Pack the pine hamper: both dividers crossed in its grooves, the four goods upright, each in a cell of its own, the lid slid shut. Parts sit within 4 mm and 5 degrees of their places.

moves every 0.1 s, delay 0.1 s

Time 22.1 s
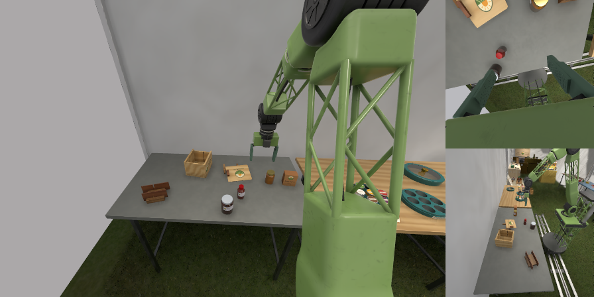C533 R553624419500600500600500495104e552483333

hold
B500504505
B500513518
B500526534
B501539549
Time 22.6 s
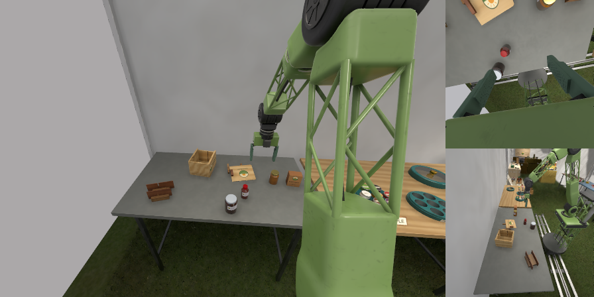C533 R553624419500600500600500494104e552483333

B503547560
B505551566
B507550565
B509546560
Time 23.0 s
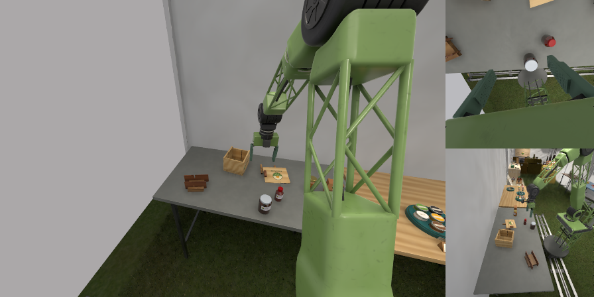C533 R553624419500600500600500494104e552483333

B509537550
B507526537
B504514520
hold
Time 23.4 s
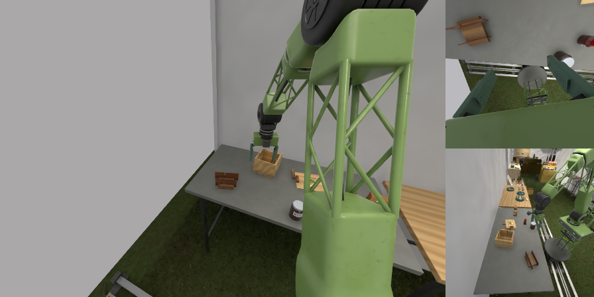C533 R553623419501600500600499494104e553483333

hold
hold
hold
hold
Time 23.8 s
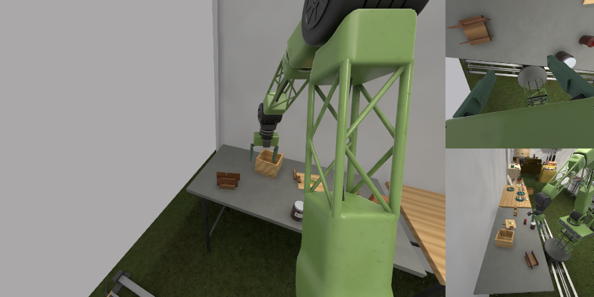C533 R553624419500600500600500494104e552483333

hold
R504503506500501500460
R510508514500503500460
R519515526500506500460
R526519535500509500460
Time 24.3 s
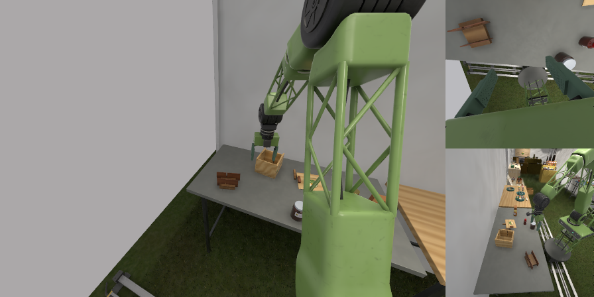C533 R556626424500600500600500491085e555486340

R531524542500510500460
R533526545500511500470
R533526546500511500500
R534526546501511500500
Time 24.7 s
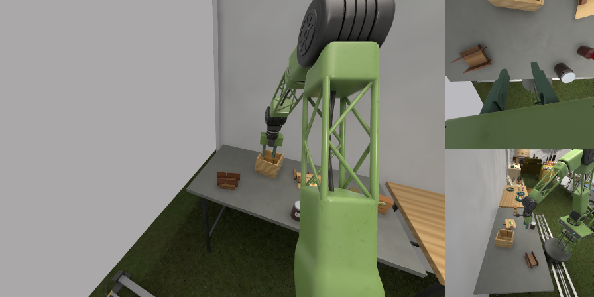C533 R567635439500600499597500478035e560495353

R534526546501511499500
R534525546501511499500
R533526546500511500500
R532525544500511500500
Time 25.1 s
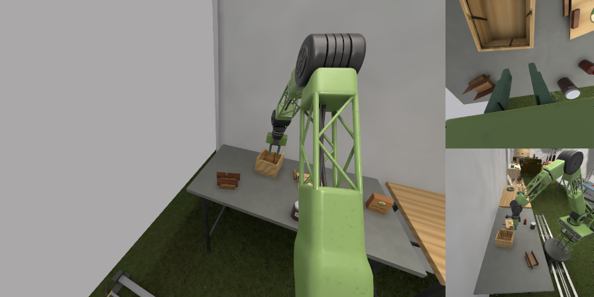C533 R584647462500600499592500460034e572514375

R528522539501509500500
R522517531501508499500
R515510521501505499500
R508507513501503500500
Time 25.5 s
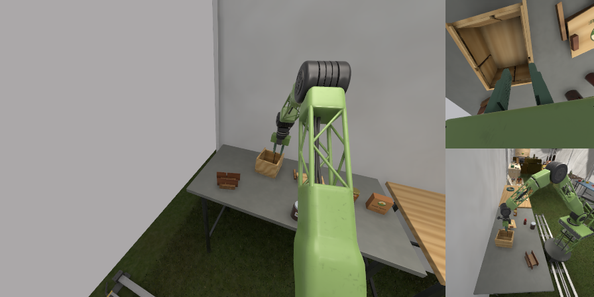C533 R595656477500600499585500448034e577526386

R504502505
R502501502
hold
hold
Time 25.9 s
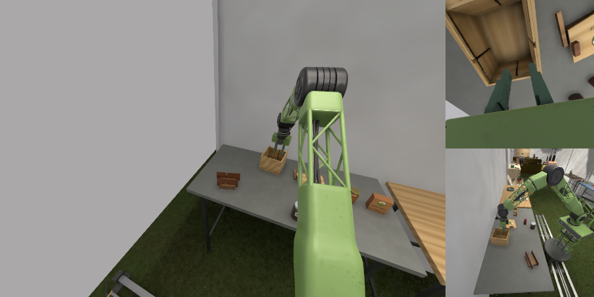C533 R597657480500600500584500447034e578528387

hold
hold
R505502496
R511504493
R518507490
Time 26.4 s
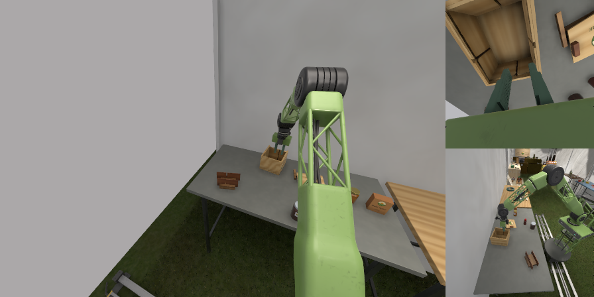C533 R598658479500600500585500447034e580527386

R519512489
R514517492
R507521496
R503521498
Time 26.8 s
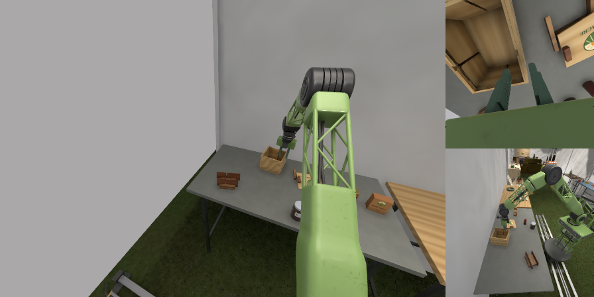C533 R605664475500600500584500446034e584529387

R501519499
R500515500
R499511501
hold
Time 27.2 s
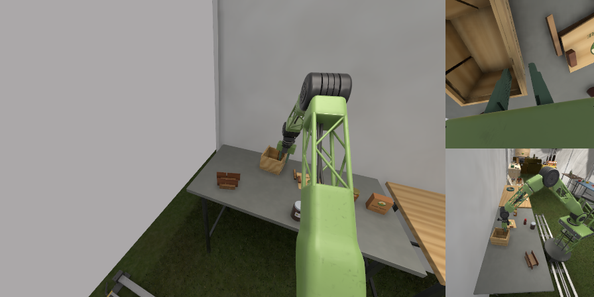C533 R605672475500600500585500447034e585533390

R500501500
hold
hold
R500499499500501500466
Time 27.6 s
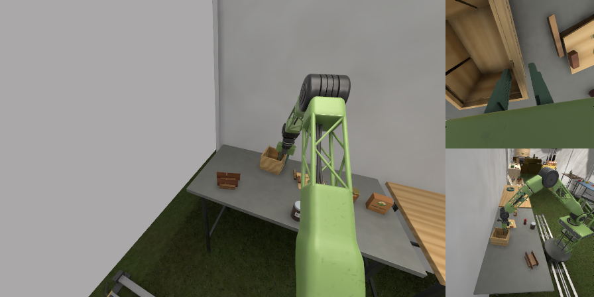C533 R605672475500600500585500447034e585533390

hold
R500500500
hold
hold
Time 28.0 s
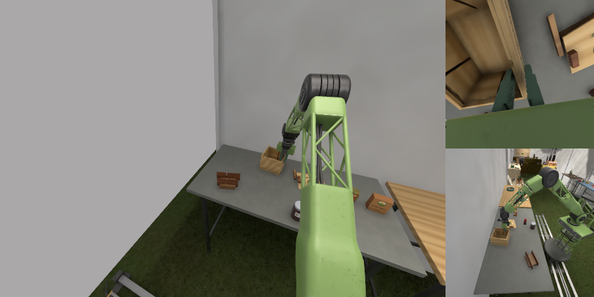C533 R605672475500600500584500446010e585533390

hold
hold
R498500497500501500500
R494500494500503499500
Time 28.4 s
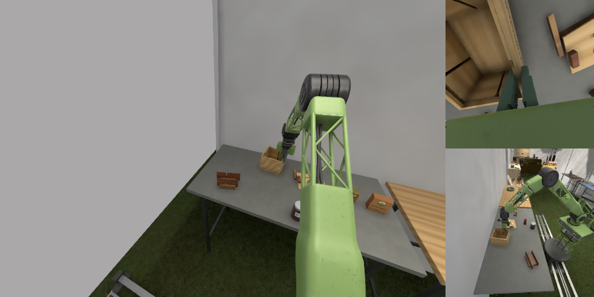C533 R605672474500600500584500446009e585533390

R489500489500506499500
R485500485500508500500
R481500480500511500500
R478500478500513500500
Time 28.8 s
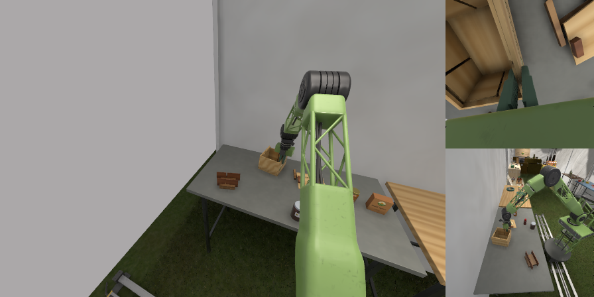C533 R600672469500600500577500437009e581528387

R475500477500513500500
R475500477500513500500
R477500478500512500500
R479500481500511500500
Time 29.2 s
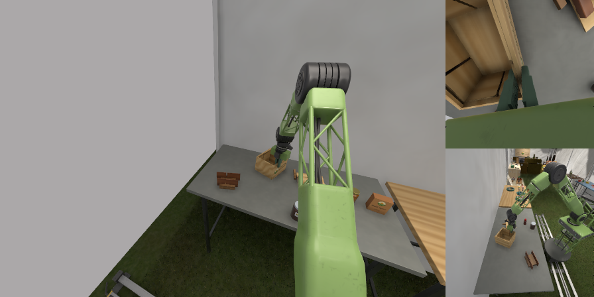C533 R590672459500600500562500422009e575522383

R483500485500509500500
R488500489500507500500
R493500494
hold
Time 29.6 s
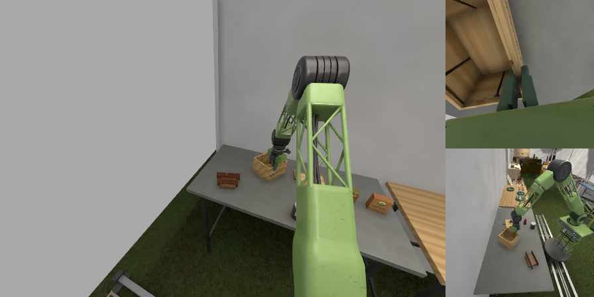C533 R584672453500600500551500414009e572519381

hold
hold
R500500501500500500516
hold
hold
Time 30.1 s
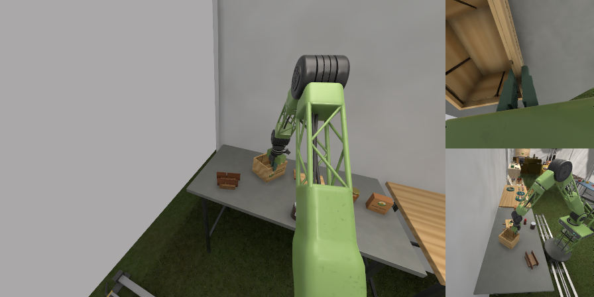C533 R583672453500600500551500414012e572519381

hold
hold
hold
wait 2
R500491500
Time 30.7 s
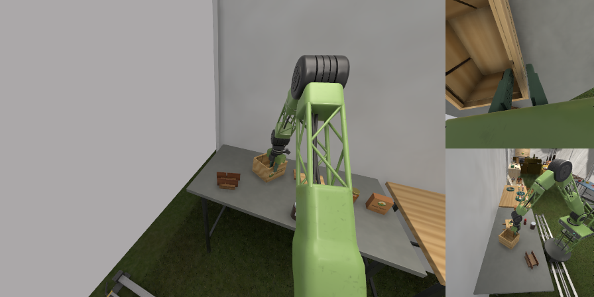C533 R583672453500600500551500414025e572519381

R500481500
R499467500
R496460500
R487466500500503500500
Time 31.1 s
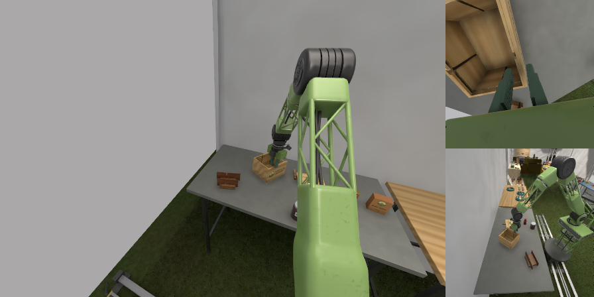C533 R583662453500600500551500414025e571515377

R477481502500505500534
R463498504499508500500
R451508504499511500500
R442512505500513500500
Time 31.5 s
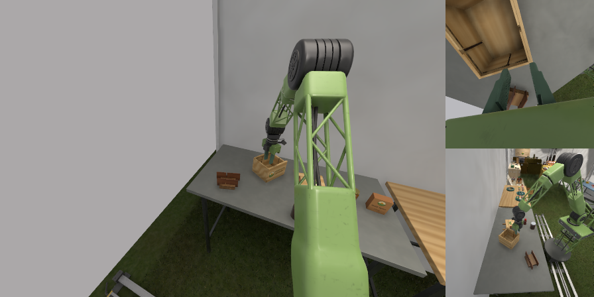C533 R567656455500600500541500409051e561511374

R439513505500514500500
R439512505500514500500
R439513506500514500500
R439513505500514500500
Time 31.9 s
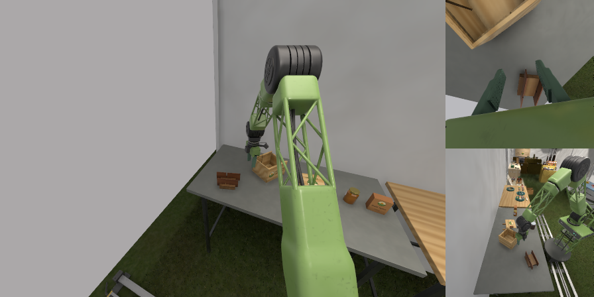C533 R540662457501600499520499402059e545515378

R438513505501514500500
R439513505501514501500
R442512505500513501500
R450511504500511500500
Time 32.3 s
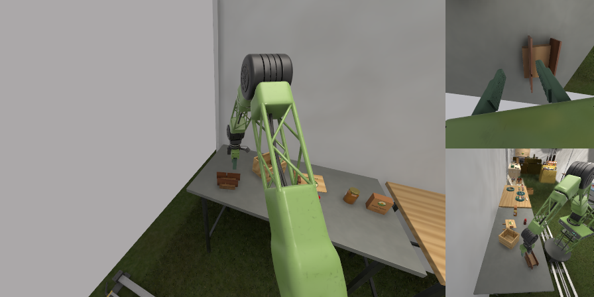C533 R514667459500600500499500400059e529520381

R459509503500509500500
R472505502500506501500
R484503502500504501500
R493501501
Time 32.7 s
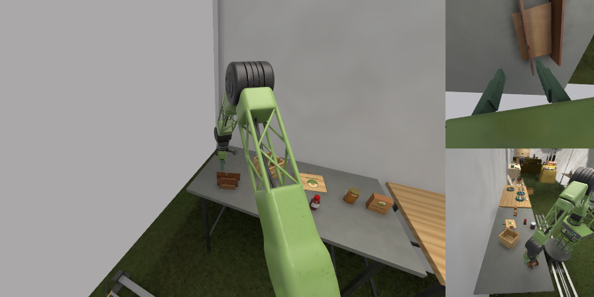C533 R501670460500600499489499401059e520524382

hold
hold
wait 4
R501500500
hold
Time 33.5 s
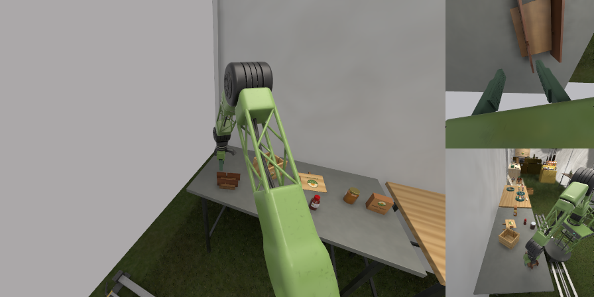C533 R500670460500600500489500401059e520524383

hold
hold
R502504494500500500464
R505508488
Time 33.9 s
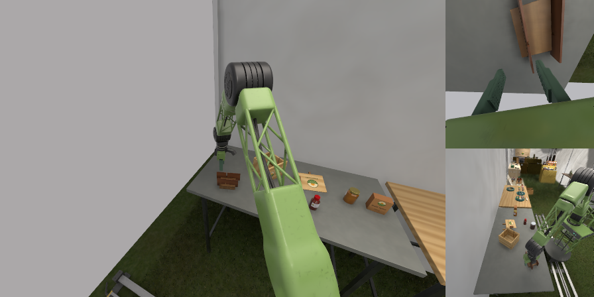C533 R501671459500600500489500401057e520523382

R506513485
R505518486
R503522490
R502520496
